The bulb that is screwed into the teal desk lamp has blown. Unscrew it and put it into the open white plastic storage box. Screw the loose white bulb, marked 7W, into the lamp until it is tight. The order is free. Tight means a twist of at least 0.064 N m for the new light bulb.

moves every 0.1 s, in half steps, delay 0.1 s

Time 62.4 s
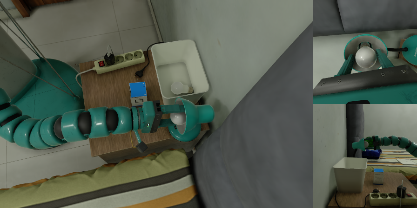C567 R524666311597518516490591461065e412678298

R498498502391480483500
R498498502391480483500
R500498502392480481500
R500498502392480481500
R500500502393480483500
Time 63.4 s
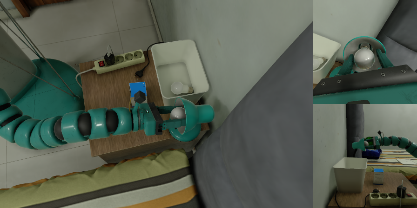C567 R524666311597517517524424440065e412679298

R498498502392480481500
R498498502392480481500
R499500504392482481500
R499498504411484484500
R500498502454492493500
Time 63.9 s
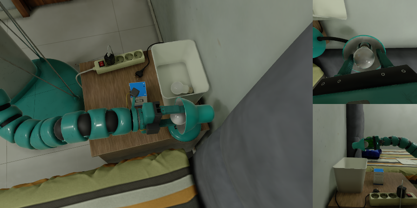C567 R524666312597517517511406532065e412679298

hold
hold
R500498502500500500486
hold
hold
hold
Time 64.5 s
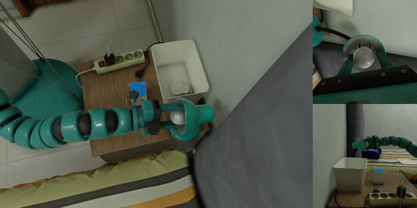C567 R524666311597518517511408537054e412679298

hold
hold
R499498504520504502500
R499498504561510510500e498496498
R500498502595516517500
R502498500606520519500
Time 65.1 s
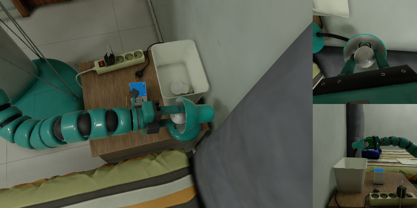C567 R524666312597518517517402507053e412678298

R500498500608520519500e500498500
R500498502608520519500
R500498502606520519500
R500498502606518519500e500500498
R500498502608518519500
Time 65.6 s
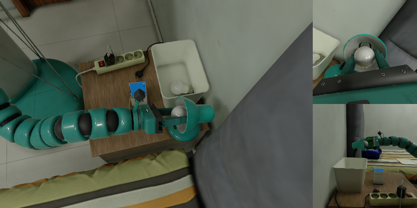C567 R525666311597517516523446419053e412678298

R500498502608520519500
R498498502608520519500
R498498502608518519500
R500496502606518519500e500494498
R500498500607520517500
